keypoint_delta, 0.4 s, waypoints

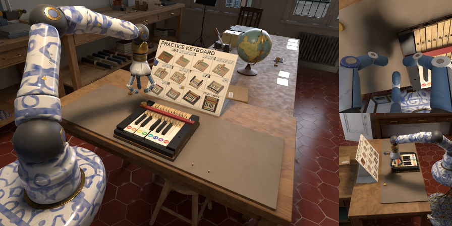R -106 470 884, -1 100 -1, 27 0 -96, 31, tips 0 -24 132, 20 12 132, -19 13 132. Base. Camera 585, 3 55 84, 100 -5 0

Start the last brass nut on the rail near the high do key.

R466500575464499474539499531t500500500i500500500m499499500 B500500500
